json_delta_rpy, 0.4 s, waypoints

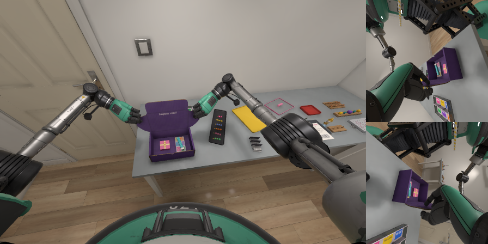R 541 -68 178, 26 58 -77, -91 41 1, 6, tips 15 32 124, 15 63 125, 7 44 74, -10 40 66, -21 39 60. L 499 222 186, 42 -49 -76, 75 66 -1, 2, tips 15 -35 125, 16 -60 126, 6 -43 74, -10 -40 66, -21 -39 60. Base. Head 0 48. Camera 86 0 641, 66 0 -75, 0 -100 0

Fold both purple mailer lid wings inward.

{"right": {"position": {"x": 0.2, "y": 0.2, "z": 0.0}, "rotation": {"roll": -0.1, "pitch": -0.1, "yaw": -0.3}, "grip": 0.00, "thumb": {"thumb_x": 0.1, "thumb_y": 6.4, "thumb_z": 0.0}, "index": {"index_x": 1.2, "index_y": -6.4, "index_z": 0.1}, "middle": {"middle_x": 0.0, "middle_y": -0.1, "middle_z": -0.6}, "ring": {"ring_x": 0.0, "ring_y": 0.0, "ring_z": -0.3}, "little": {"little_x": 0.2, "little_y": -0.1, "little_z": 0.0}}, "left": {"position": {"x": -0.1, "y": 0.3, "z": -0.1}, "rotation": {"roll": 0.1, "pitch": 0.4, "yaw": 0.4}, "grip": 0.00, "thumb": {"thumb_x": 0.0, "thumb_y": -6.5, "thumb_z": 0.0}, "index": {"index_x": 0.0, "index_y": 2.4, "index_z": -0.2}, "middle": {"middle_x": -0.1, "middle_y": 0.0, "middle_z": -0.5}, "ring": {"ring_x": -0.1, "ring_y": -0.1, "ring_z": 0.0}, "little": {"little_x": -0.2, "little_y": 0.0, "little_z": -0.2}}, "base": {"forward": 0.0, "left": -0.2, "turn_left": 0.0}}
